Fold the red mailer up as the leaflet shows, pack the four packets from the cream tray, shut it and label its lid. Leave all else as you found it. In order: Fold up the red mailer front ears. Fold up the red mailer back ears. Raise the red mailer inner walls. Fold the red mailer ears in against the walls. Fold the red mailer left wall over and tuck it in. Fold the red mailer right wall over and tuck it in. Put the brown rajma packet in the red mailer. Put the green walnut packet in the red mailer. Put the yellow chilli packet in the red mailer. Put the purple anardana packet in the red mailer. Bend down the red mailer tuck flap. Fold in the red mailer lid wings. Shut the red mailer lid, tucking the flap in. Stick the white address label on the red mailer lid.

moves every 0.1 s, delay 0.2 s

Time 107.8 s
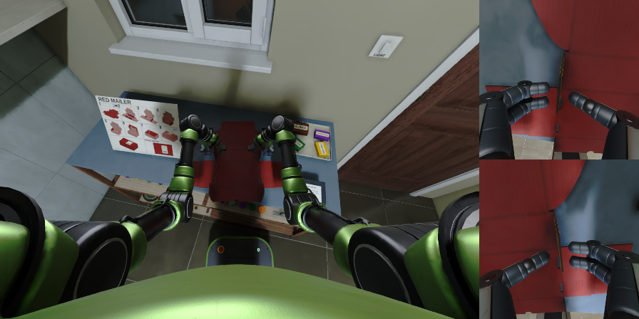C560 R530697371500600500600500497024t500479630i512520630m488521631e553647284 L468697373501600500600499497024t500521629i512480630m488480631e447647287

Rt500505500i500495500m500495500 Lt500495500i500505500m500505500
Rt500505500i500495500m500495500 Lt500495500i500505500m500505500
Rt500505500i500495500m500495500 Lt500495500i500505500m500505500
Rt500505500i500495500m500495500 Lt500495500i500505500m500505500
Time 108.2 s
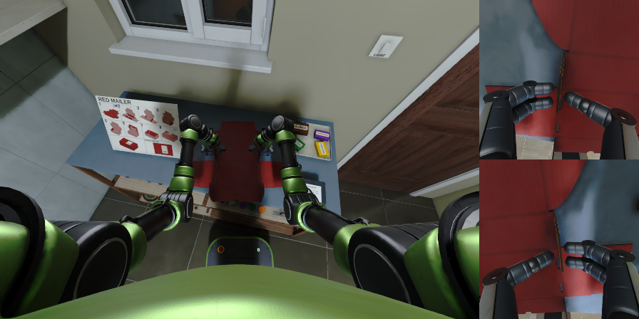C560 R530697371500600500600500497012t500485630i512514630m488515631e553647284 L468697373501600500600499497012t500515629i512486630m488486631e447647287

Rt500505500i500495500m500495500 Lt500495500i500505500m500505500
Rt500505500i500495500m500495500 Lt500495500i500505500m500505500
Rt500502499i500499500m500499500 Lt500499499i500501499m500501499
Rt500507495i500495497m500495497 Lt500494495i500505497m500505497
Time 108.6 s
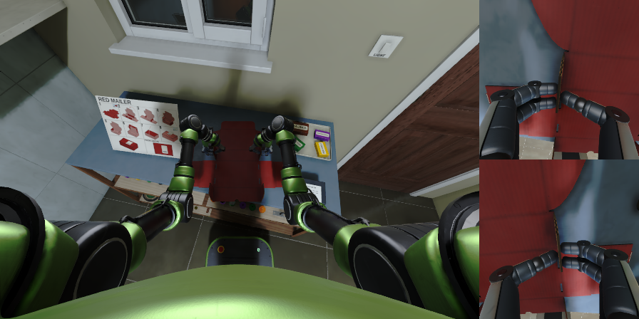C560 R530697371500600500600500497001t500491630i512509631m488509631e553647284 L468697373501600500600499497001t500509629i512491631m488491631e447647287

Rt500512490i500491494m500491494 Lt500488491i500509494m500509494
Rt500514488i500489492m500489492 Lt500486489i500511493m500511493
Ri500490493
Rt500513491i500489494m500489494 Lt500487491i500511494m500511494
Lt500488492
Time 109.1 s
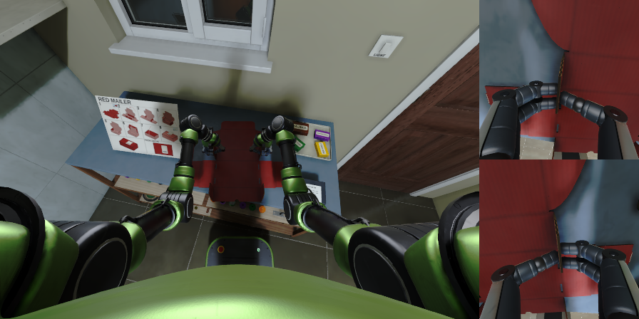C560 R530697371500600500600500497000t500493629i512508630m488508630e553647284 L468697373501600500600499497000t500507628i512492630m488493630e447647287

R500499498504500500500 L501499498504500500500
R499499495512499500500 L502499494512500500500
R499499491522499500500 L502499490522500500500
R499499487531500500500 L502499486531499499500
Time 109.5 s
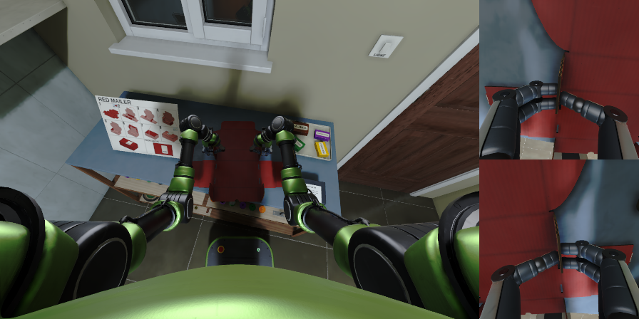C560 R530697371500600502600500497000t500494628i512508630m488508630e553648283 L468697372501600502600499497000t500507628i512493630m488493630e447648286

R499499483536500500500 L502500483536499499500
R499502479537500499500 L502502479537500499500
R499505475534500499500 L501505475534500500500
R500509472525500499500 L501509472525500500500
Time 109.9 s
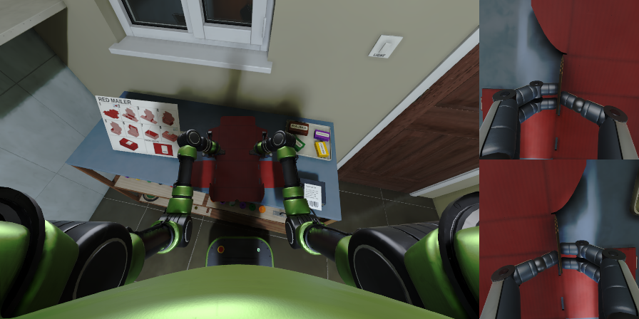C560 R530697369500594533600500498000t500493628i512508630m488508629e554654267 L469697370502594533600499498000t500507628i512493630m488493629e447654269

R499513470516500500500 L501513470515500500500
R499518471506500500500 L501518471505500500500
R499522473498500500500 L501522473498500500500
R499526477493500500500 L501526477494500500500
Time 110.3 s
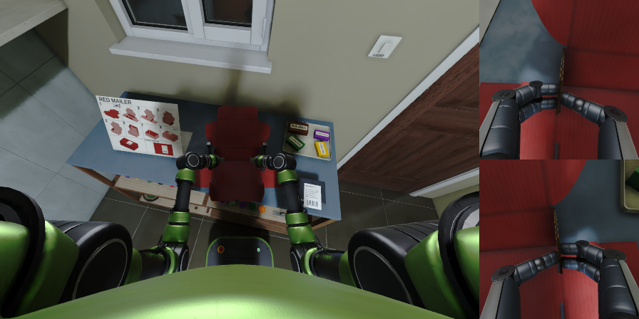C560 R530698362502582557600500498000t500494628i512508629m488508630e556657246 L469698363502582557600500497000t500507628i512492629m488492631e446657248

R500526484492500500500t500512493i500488494m500488492 L502526484493500500500m500512492
R502522497493500500500 L505522497493500500500
R505516510 L507516510
R508510521497500501500 L509510521t500489494i500512494m500513491
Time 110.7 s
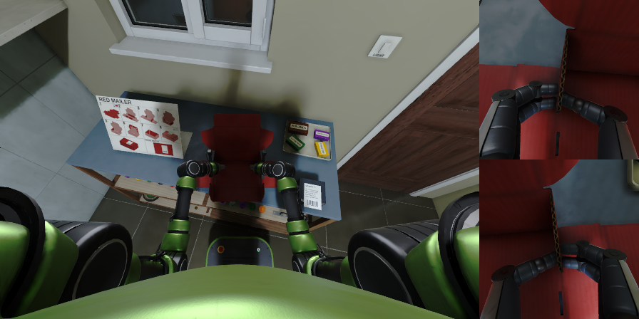C560 R529704356502585553600499498000t500494627i512508629m488508631e556657240 L469704357501585553600500498000t500506627i512492629m488492631e445657242

R508507524m500487490 L509507524
R506505518 L507505518
R504504510498500500500
hold
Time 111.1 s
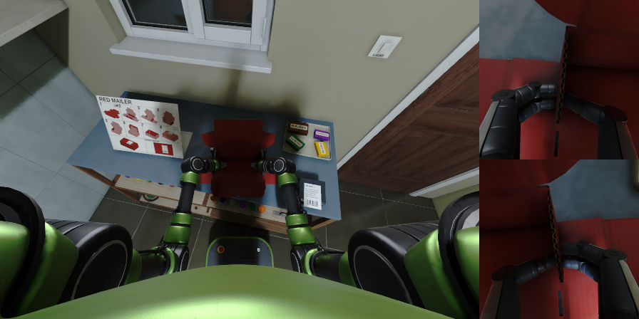C560 R531707361501586552600500498000t500494627i512508630m488509631e556657245 L471707362501586551600500498000t500506627i512492630m488492631e446657248

hold
hold
R500500500500500500500t500511494m500486490 L500500500500500500500t500490495m500513490
hold
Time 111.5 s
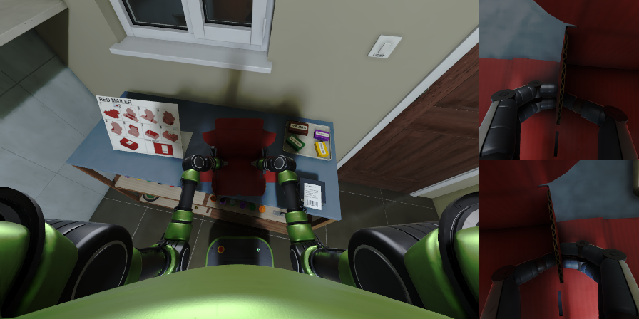C560 R532707363502586551600499498000t500494627i512508629m488509631e556657248 L472707364501586551600500498000t500506627i512492630m488492631e446657250

hold
hold
hold
R500500499500500500500 L500500499500500500500
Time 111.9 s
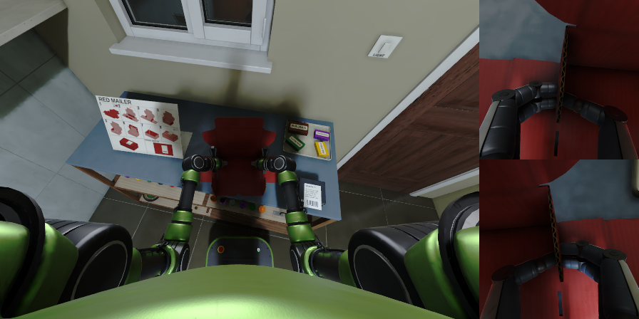C560 R532706362502586552600499498000t500494627i512508630m488508631e556657247 L472706363501586551600501498000t500506627i512492630m488492631e446657249

hold
Rt500510495m500486489 Li500512493m500514489
hold
R500499499500500500500 L500499499500500500500
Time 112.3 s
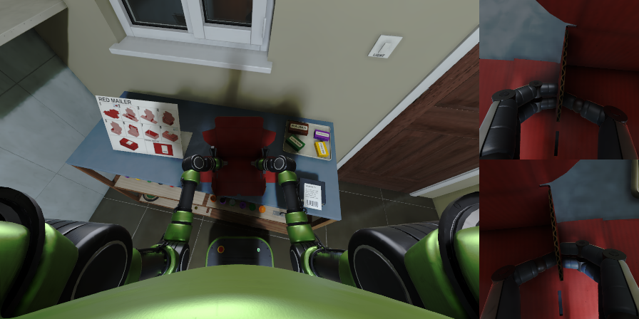C560 R532706362502585552600499498000t500494628i512508630m488508631e556657247 L472706363500586552600501498000t500506627i512492630m488492631e446657249

hold
R500500499
hold
hold
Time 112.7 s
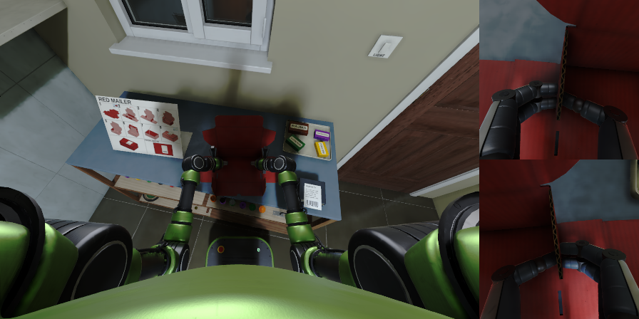C560 R532706362502585552600499498000t500494628i512508630m488508631e556657246 L472706363500585552600501498000t500506627i512492630m488492631e446657248

R501504500497500501500t500505498i500494497m500492495 L501504500497501499500t500495498i500506497m500508495
R501506500495500501500t500501500i500499500m500499500 L501507500495501498500t500499500i500501500m500501500
R501507500496500501500t500498500i500501500m500501500 L501507500t500502500i500499500m500499500
R502505500499500501500t500497500i500503500m500502499 L499505499499500499500t500503500i500497500m500497499
R508500493497500501500t500496500i500504500m500503499 L492500493497501498500t500504500i500496500m500496500
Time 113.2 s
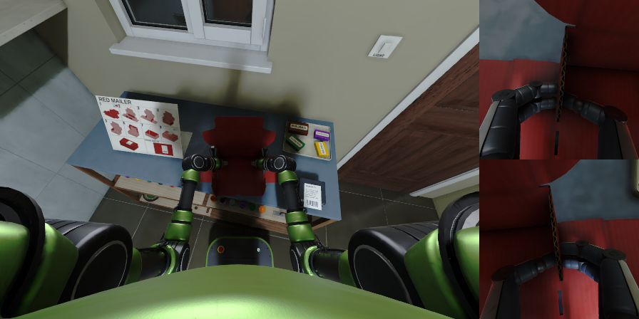C560 R532706362502586551600499498000t500493628i512508630m488509632e556657248 L472706363501586550600500498000t500507628i512492630m488492632e446657250

R519494486493499503500t500492500i500508500m500508500 L481494486493501497500t500508500i500492500m500491500
R538491484484498505500t500483501i500515500m500518501 L461491484484502495500t500517501i500485500m500485501
R557489486476497507500t500481501i500517500m500519500 L442489487476503494500t500519501i500483500m500480500
R570493491470498506500i500514500m500514500 L429493492470502494500i500487500
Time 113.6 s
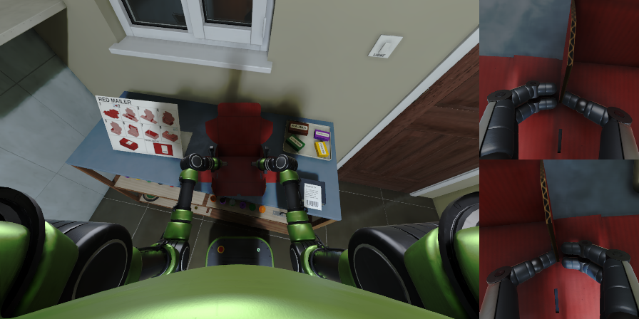C560 R534707360500588547600501498007t500488628i512512630m488512630e556657247 L470707361503588547600498497007t500512628i512487630m488488630e446657249

R575498495467499504500t500492500m500507500 L424498497468502496500m500491500
R566505498471499502500t500497500 L433505499471501498500m500498500
R552508498477500501500 L448509499477501500500
R532507497485500500500 L467507498485500501500i500499500
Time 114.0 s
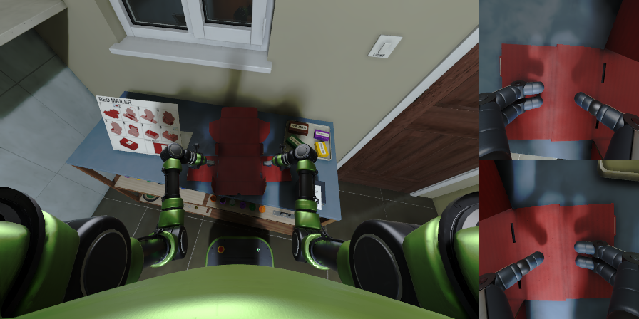C560 R550705357493596526600507500041t500471629i512528630m488529630e559656260 L454705359509596525600492496042t500530629i512472630m488470631e443656263

R517503497
R507501498
L498500499499500500500
hold
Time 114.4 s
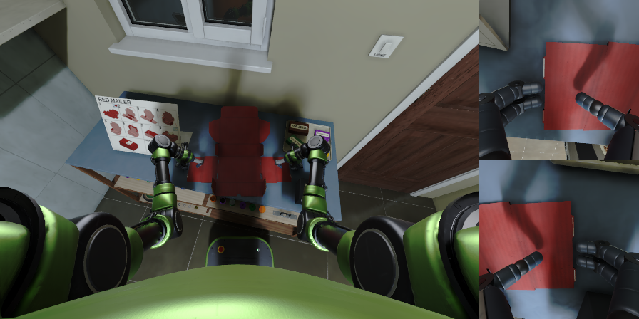C560 R565708354491600501600509498045t500469629i512531630m488530630e564653270 L438708357509600501600491497044t500531629i512470630m488470631e438652273

hold
R500502500 L500502500
R499504500 L500504500
R496504499 L503504499
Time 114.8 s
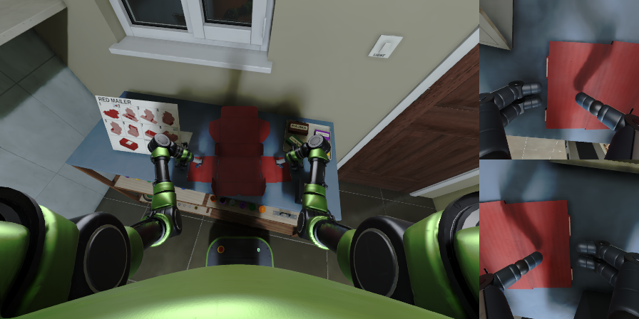C560 R566708355492600500600508498045t500469629i512531630m488530630e564652271 L437708357509600500600491498044t500531629i512470630m488470631e437652275

R493502499 L507502499
R490500499 L510501499
R489499499500500501500 L511500499500500499500
R493498500500500506500 L508499499500500494500i500500501
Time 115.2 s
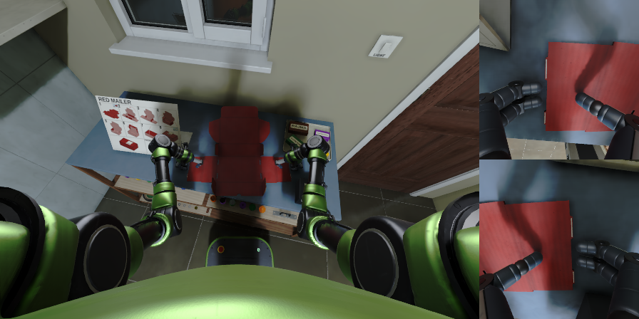C560 R565709355492600500600508498045t500469629i512531630m488530630e564652271 L438709358509600500600491498044t500531629i512470630m488470630e437652275

R497496500500500512500 L504497499500500488500
R500495499500500518500i500498500m500498500 L501496499500500482500
R501494499500500522500m500497500 L500495499500500478500i500503500
R502492499500500524500i500496500m500496500 L499492499500500476500m500503500
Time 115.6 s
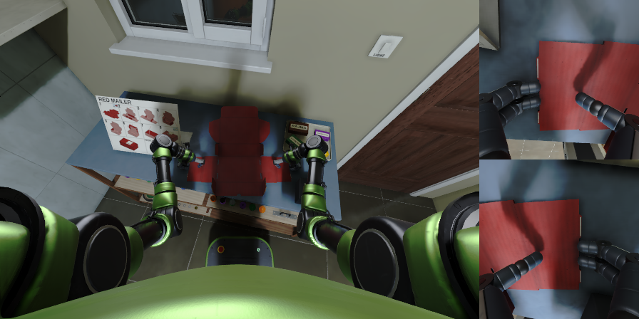C560 R563708355487599500599513498047t500469629i512533631m488533631e564652271 L440708358514599500599486498047t500531629i512467631m488468631e437652275

R502489499501500524500 L498489499500500476500i500504500
R502485499501500523500m500495499 L499486499500500477500m500504500
R501482499501500521500i500494499m500494499 L499483499500499479500i500506499m500505499
R499479499501501520500 L501480498501497480500m500506499
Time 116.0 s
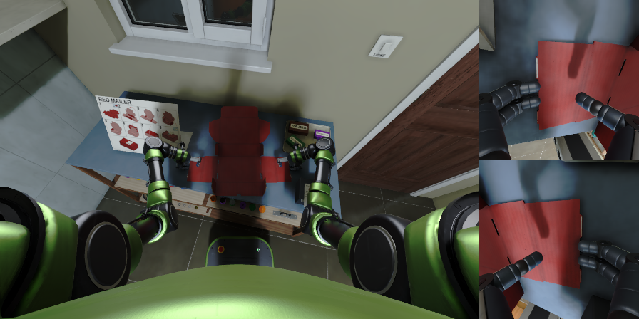C560 R563706355464593501593536498048t500469629i512533631m488534631e568651274 L440706358536593499593464498047t500531629i512467631m488467631e433650278

R497478498501503519500i500493498m500493498 L503478498501495481500i500507499m500507499
R494477498501504518500m500492498 L507477498501494483500m500507499
R490477498501504516500i500493498 L510477498501495484500i500507498m500507498
R485478499501502514500 L516477497501497486500i500507498m500507499
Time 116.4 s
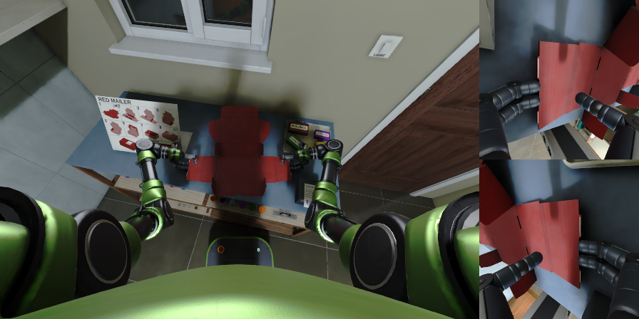C560 R563700355445584502584555498047t500469629i512533631m488533631e572650276 L440700358555583501583445500047t500531629i512467631m488467631e430649279

R479478499500500512500i500496500m500495500 L521477498500500488500m500506500
R473479499500497509500m500496501 L527479498499503491500i500503500
R468482499499496506500i500500501m500498502 L532482498499505494500m500502502
R465489499500496503500i500502501m500500502 L535489498499505496500i500497501m500500502
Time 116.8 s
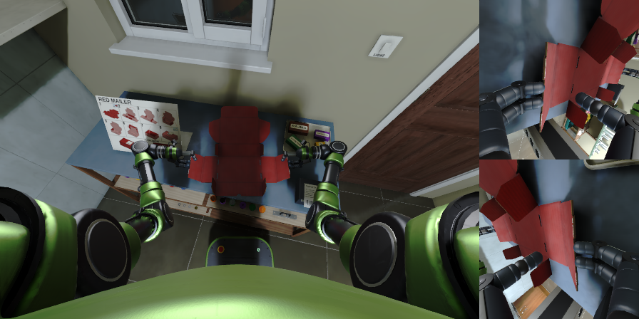C560 R561693355435575505575566496042t500469629i512527629m488528628e572650275 L442693358566575504575434503042t500531629i512473629m488471629e430650278

R463496499i500503502m500502503 L537496499500505497500i500496501m500498502
R462506500i500504502m500503503 L539506499i500494502m500497503
R461515500500500500500i500505502m500505503 L540515499500502500500i500493502m500495503
R463522500500500497500i500505502m500507503 L539522499500501503500m500494504
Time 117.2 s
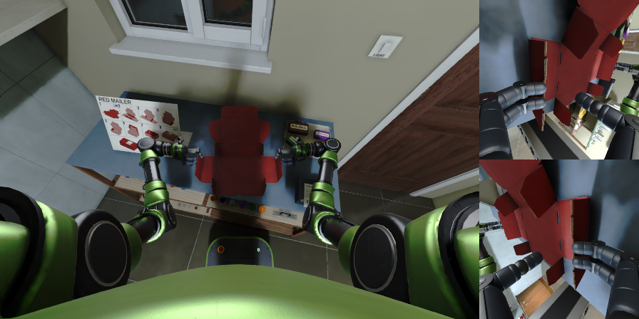C560 R550688355430572502572570499039t500469629i512525629m488525629e569651275 L453688357570571500571430499039t500531629i512475629m488475629e433650278

R469522499500500493500i500502500m500505502 L531522499500500507500i500499500m500495502
R491511498500500489500m500505501 L509511498500500511500m500496501
R516500498500500485500 L485500498500500515500m500496501
R536501499500500478500 L465501499501500523500
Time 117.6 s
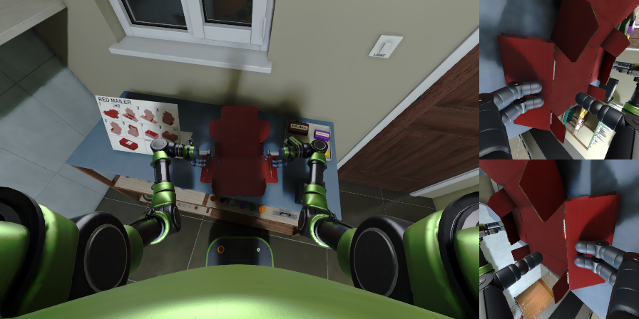C560 R539692355431573501573569499043t500469629i512530631m488528631e565652272 L463692357569572498572431498044t500531629i512469631m488472631e437651276

R545509499500500470500 L455509499501500530500m500497500
R546511499500500467500m500501500 L454511500501500533500
R542506499500501469500m500499499 L458507500500499531500m500501499
R530501499500501478500m500498499 L470502500500499522500m500502499
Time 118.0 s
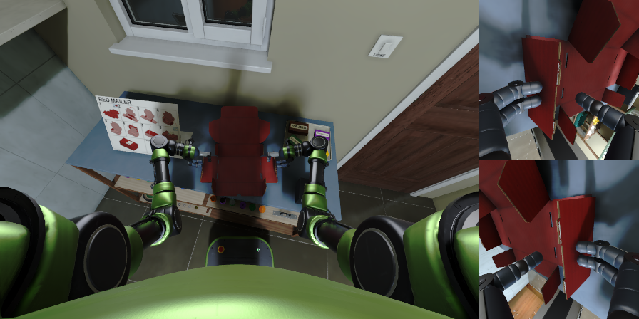C560 R546695355450586501586550499046t500469629i512530631m488532632e565652272 L457695357551586499586449498046t500531629i512469631m488468632e437652275

hold
hold
L498499499
Lm500501500
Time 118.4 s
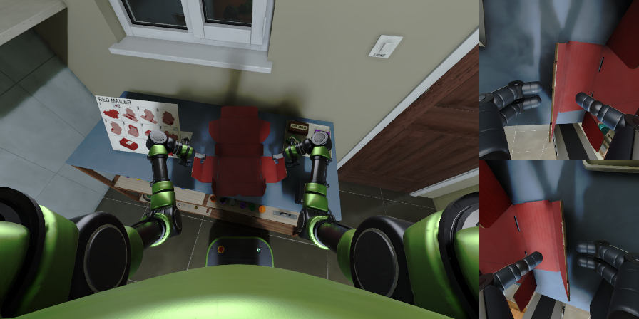C560 R557697355474597501597526498045t500469629i512530631m488531631e564652271 L446697357526596499596473498045t500531629i512469631m488468631e437652275

hold
R499497498501500499500t500504500i500496500m500496500 L501496498501500501500t500496501i500504500m500504500
R497483495506500496500t500505500i500495500m500495500 L503483495506500504500i500505500m500505500
R492468490513500492500t500505500i500495500m500495500 L508468489513500508500t500495500i500505500m500505500
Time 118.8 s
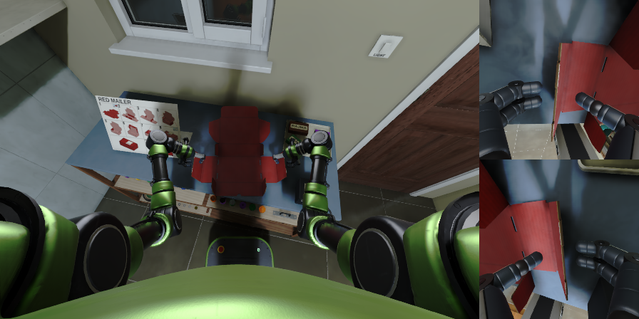C560 R558697355476597501597524498045t500469629i512530631m488531631e564652271 L445697357525597499597475498044t500531629i512469631m488469631e437652275

R476465477522502489500t500505500i500495500m500495500 L524466476523498511500t500495500i500505500m500505500
R459472463530503487500t500502499i500498499m500498499 L541471462530497512500t500497499i500501500m500502499
R445483451534504487500t500507497i500495498m500495498 L555482451534496512500t500493497i500505498m500505498
R440491447535504488500t500502499i500499499m500498499 L560490446535496511500t500498499i500502499m500502499
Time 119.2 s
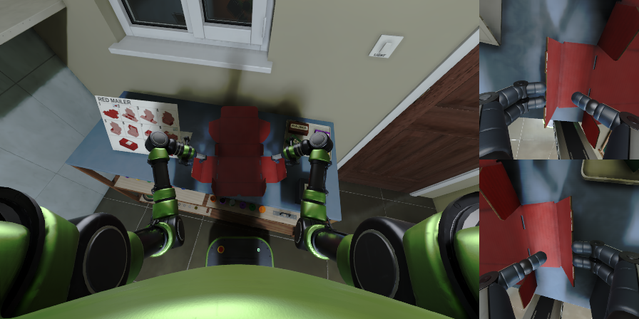C560 R554689351485598516599515500032t500475629i512524630m488525631e561655263 L449690353517598515599484496032t500525630i512475630m488475631e440654266

R448502451530503491500t500505498i500496499m500496499 L552502450530496509500t500495498i500504499m500504499
R462514459523502493500t500498502i500501501m500500501 L539514458523497506500t500502502i500500501m500500501
R478526470514501496500 L523525469514498504500
R489532479 L511532478t500503502
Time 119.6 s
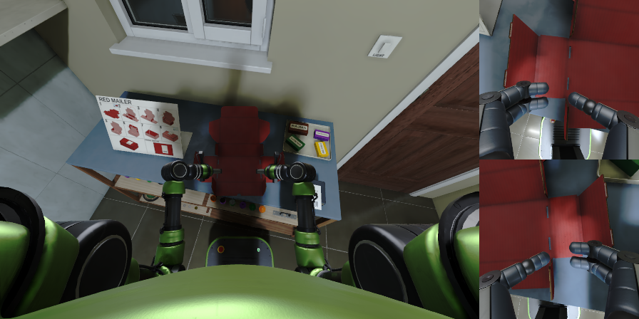C560 R536687339499588548600502499025t500479627i512521629m488521629e556656231 L466687340504588548600497497025t500520628i512479629m488479629e446656233

R496526487 L504526487
L501516493
hold
L500502498
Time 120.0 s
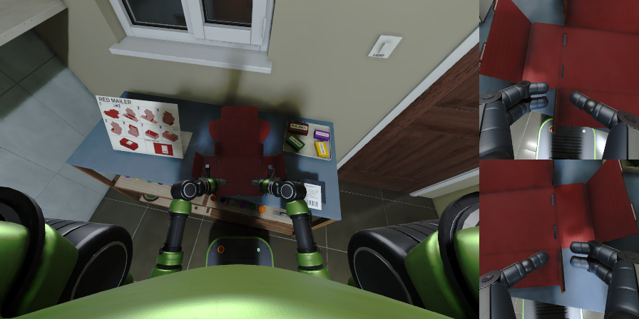C560 R532696332502583556600500498028t500477629i512523630m488522630e559653215 L470696333501583555600500498028t500523630i512478630m488478630e442653217

R500501499
hold
hold
hold
Rt500505500i500496500m500495500 Lt500495500i500505500m500505500
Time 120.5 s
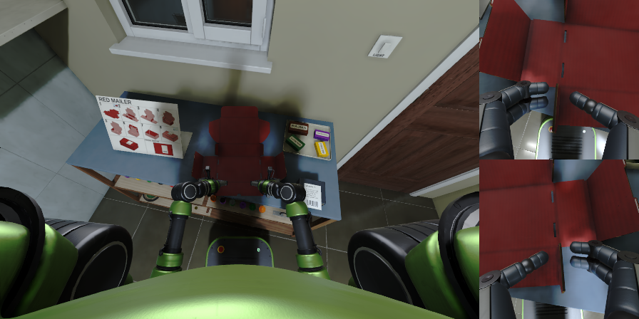C560 R532697331501583556600500498028t500477629i512523630m488522630e559652214 L470697332501583555600500498028t500523630i512478630m488478630e442652216

hold
Rt500505500i500496500m500495500 Lt500495500m500505500
Rt500505500i500496500m500495500 Lt500495500i500505500m500505500
Rt500505500i500496500m500495500 Lt500495500i500505500m500505500
Rt500505500i500496500m500495500 Lt500495500m500505500
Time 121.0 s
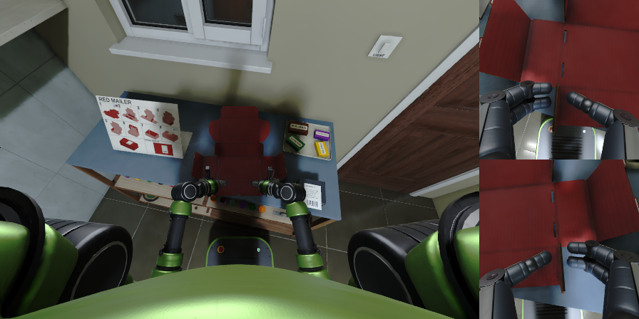C560 R532697331501583556600500498019t500482629i512519630m488517630e559652214 L470697332501583555600500498018t500518630i512483630m488483630e442652216

Rt500505500i500496500m500495500 Lt500495500i500505500m500505500
Rt500505500i500496500m500495500 Lt500495500i500505500m500505500
Rt500505500i500496500m500495500 Lt500495500i500505500m500505500
Rt500505500i500496500m500495500 Lt500495500i500505500m500505500
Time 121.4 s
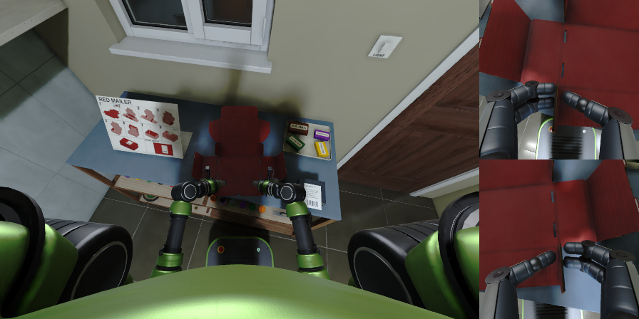C560 R532697331501583556600500498007t500488629i512514630m488511630e559652214 L470697332501583555600500498006t500512630i512488630m488489630e442652216

Rt500504500i500496500m500495500 Lt500498500i500502500m500505500
Rt500499500i500496501m500501500 Lt500495496i500503498m500503498
Rt500501499i500501500m500499499 Lt500489492i500507495m500507495
Rt500507496i500497498m500495497 Lt500485488i500511493m500510492
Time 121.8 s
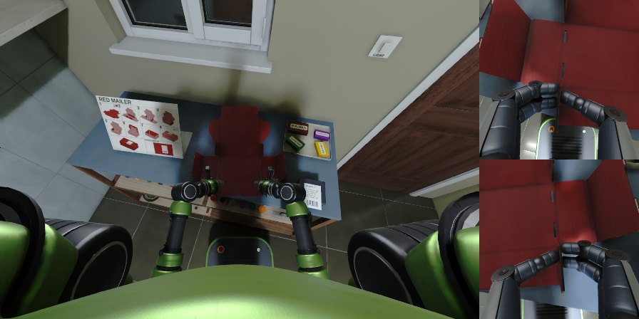C560 R532697331501583556600500498000t500492630i512510630m488508632e559652214 L470697333501583556600499498000t500509630i512491631m488493631e442652216

Rt500513491i500493495m500490494 Lt500487489
Rt500515488i500489493m500487492 Lt500487490i500511494m500511494
Rt500513490 Lt500487491
hold
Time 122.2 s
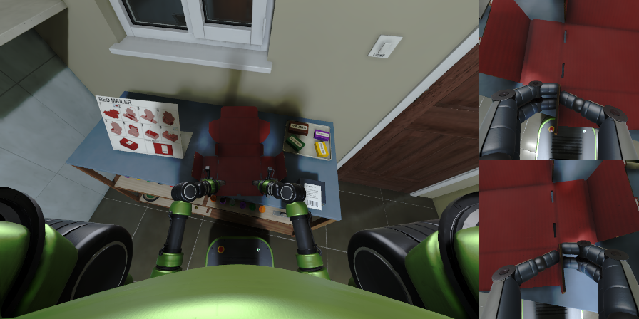C560 R532697331501583556600500498000t500494628i512510630m488508630e559652214 L470697332501583555600500498000t500507628i512492630m488493630e442652216

hold
R499499503490500500500 L501499503491501500500
R498499506480500500500 L501499506480501500500
R498499510470500500500 L501499510470501500500
R499500514464500500500 L500500514464500500500
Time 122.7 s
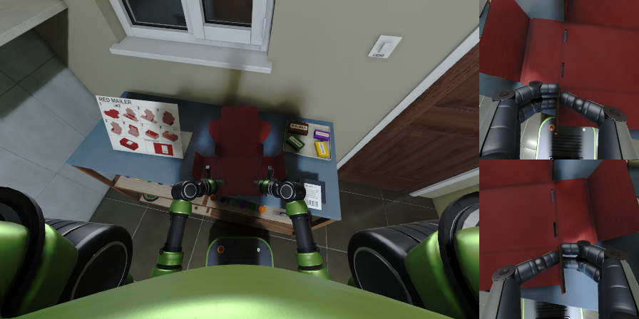C560 R532697332501585552600500498000t500494628i512509629m488508630e559653216 L470697333502585552600499498000t500507628i512492630m488493630e442653218

R499501519462500500500 L500502519462500501500
R500504524463500500500 L499504524463500501500
R500508527472500500500 L500508527472500501500
R500512529482500500500 L500512529482500500500
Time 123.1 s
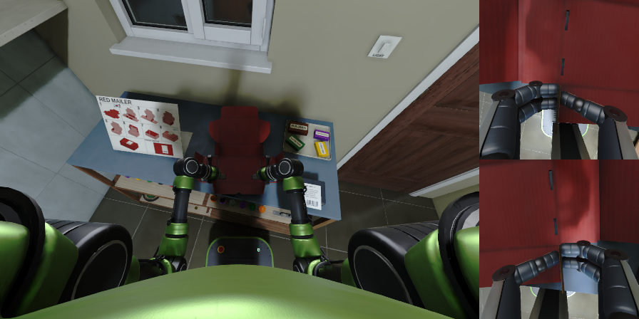C560 R531697336500598519600500498000t500494628i512509628m488508630e557657237 L471697337501598518600499498000t500507628i512492629m488493630e445657239

R499517528493500500500 L501517528493500500500
R499521525501500500500 L501521525501500500500
R499525521506500500500t500511493 L502525520506501500500t500489493i500512493m500512493
R499526517509500500500 L502527517508500500500
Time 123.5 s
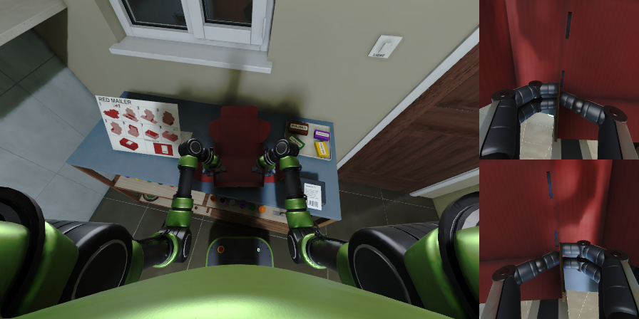C560 R532700343500600499600500498000t500495627i512510630m488509630e555656257 L471700345500600499600500498000t500506627i512491631m488492630e447656259

R499521512 L501521511507500500500
L501514506
R500507503
Rt500511494i500488492m500486493 Lt500489494i500513491
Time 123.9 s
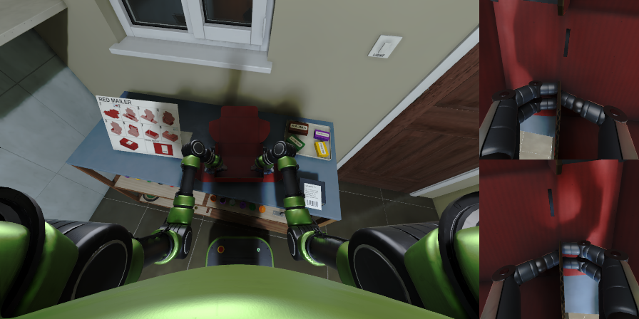C560 R531707349501600505600499498000t500495627i512510630m488509630e555656260 L471707350500600505600500498000t500506627i512491631m488492629e447656262

hold
hold
R500500500500500500500 L500502500501500499500
hold
hold
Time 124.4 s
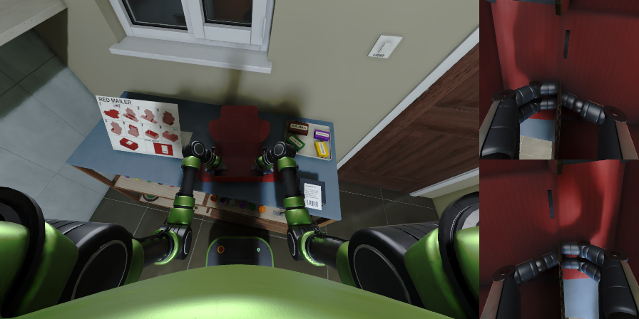C560 R531707350501600506600499498000t500495627i512510630m488509630e555656260 L471707351500600506600500498000t500506628i512492631m488492629e447656262

R500500499
R500500499500500500500
Lt500489494i500513490
hold
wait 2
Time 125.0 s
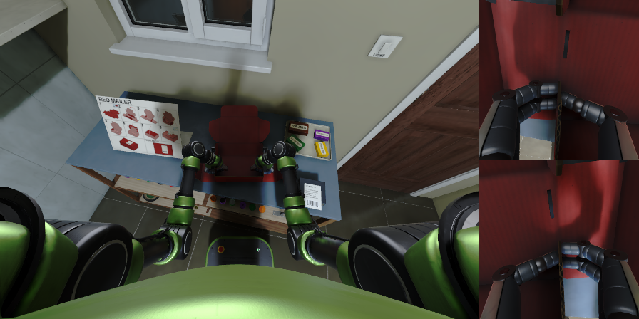C560 R531707349502600505600499498000t500495628i512509630m488508630e555656260 L471707351500600506600500498000t500506628i512492631m488492629e447656261

R500501500500500501500t500505497i500494495m500493496
R500503500t500499500i500499500m500499500
R500503499501500501500t500498500i500501500m500501500 Lt500490495i500514489m500512494
R500502501503500501500t500498500i500503500m500503500
R500496508508500501500t500497500i500504500m500504500 L500502499
R501490518514500500500t500491500i500509500m500508500
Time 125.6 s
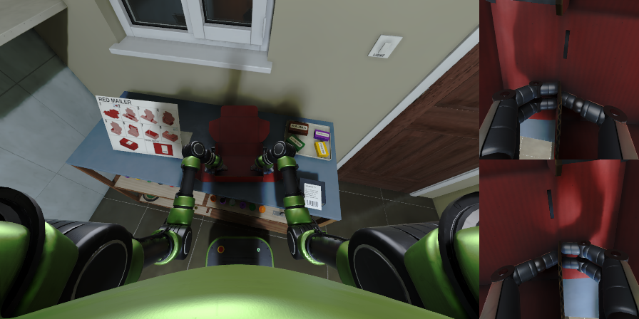C560 R531708349501600505600499498000t500493628i512510631m488509630e555656260 L471708351500600506600500498000t500507628i512492631m488492629e447656261

R501486525518500500500t500486501i500511500m500511500
R501484529519500500500t500489501i500507500m500508500
R502483530520500500500
R502483531520500500500
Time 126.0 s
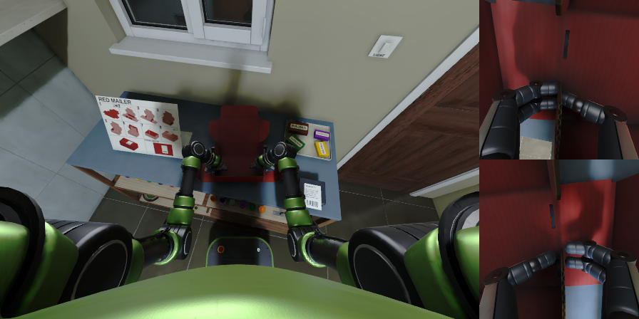C560 R532706354501599517600500498016t500484628i512518630m488517630e555656258 L471707350500600506600500498000t500507628i512492631m488492629e447656261

R502483531521500500500
R502483531521500500500
R502483530520500500500
R501484528519499499500
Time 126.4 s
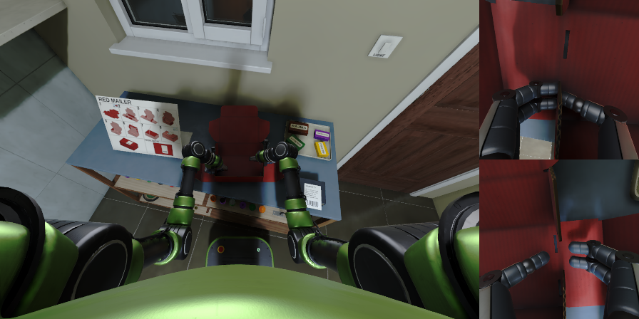C560 R532701364501593537600500498026t500478629i512521631m488521631e555656257 L471707350500600506600500498000t500507628i512492631m488492629e447656261

R501488520514500499500 Lt500490495i500514488
hold
R500497504
R500499501
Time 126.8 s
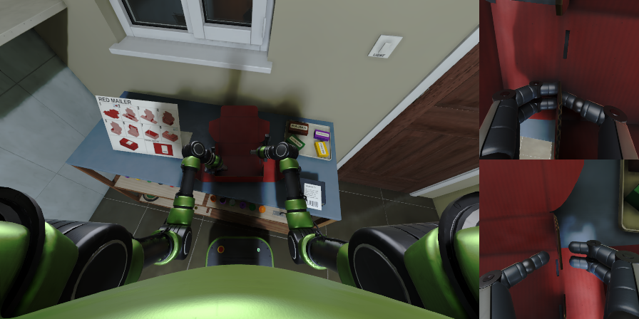C560 R533696374501584555600500498026t500478629i512521631m488521631e555656257 L471707350500600506600500498000t500507628i512492631m488492629e447656261

hold
hold
Rt500504500i500496500m500496500
Ri500495500m500495500
Rt500504500i500495500m500495500
